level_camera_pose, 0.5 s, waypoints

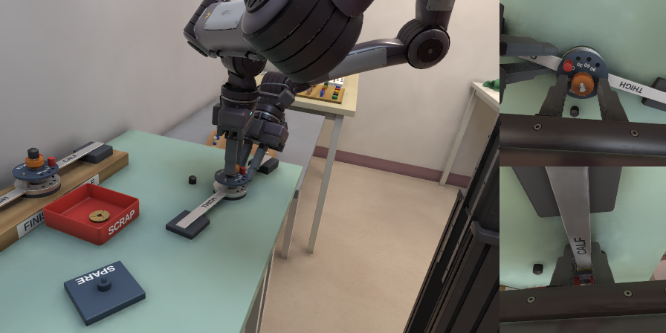R 28 363 721, -28 82 -50, 87 0 -49, 18. L 1 316 672, 0 100 -1, -20 -1 -98, 36. Base. Camera 1224, 5 43 90, 99 -11 0
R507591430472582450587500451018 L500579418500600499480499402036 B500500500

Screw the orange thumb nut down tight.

R507591430472582450587500451000 L500579418500600499480499402000
